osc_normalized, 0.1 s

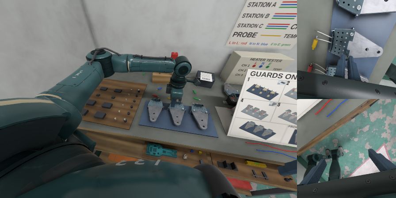R 346 -319 109, 0 0 -100, 0 -100 0, 110. L 483 110 71, 1 0 -100, -94 -33 -1, 8. Base. Head 29 43. Camera 101 41 447, 64 36 -68, 49 -87 0

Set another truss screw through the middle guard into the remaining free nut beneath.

[0.000, 0.000, 0.000, 0.000, 0.000, 0.000, -1.00, 0.003, 0.002, -0.016, 0.000, 0.000, 0.000, 1.00, 0.000, 0.000, 0.000, 0.000, 0.000]
